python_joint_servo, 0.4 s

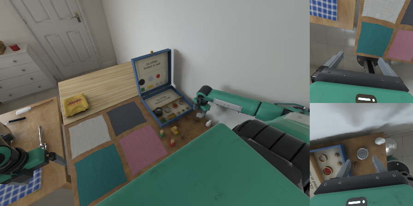R joints -16 68 -4 103 -126 77 -73, 398 -585 886, 0 -16 -99, -100 0 0, 68. L joints 35 49 -37 132 68 -114 62, 418 253 1076, 1 0 -100, 1 -100 0, 110. Torso joints 789. Base. Head -31 49. Camera 120 -42 1577, 56 -34 -75, -52 -85 0
right.servo_j([-0.282, 1.183, -0.078, 1.795, -2.196, 1.348, -1.283])
right.gripper.move(0.068)
left.servo_j([0.612, 0.861, -0.651, 2.305, 1.180, -1.995, 1.083])
left.gripper.move(0.110)
torso.move(0.789)
base.move(0.000, 0.000, 0.000)
head.move(-0.548, 0.848)

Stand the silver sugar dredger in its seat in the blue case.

right.servo_j([-0.338, 1.200, -0.051, 1.790, -2.190, 1.315, -1.288])
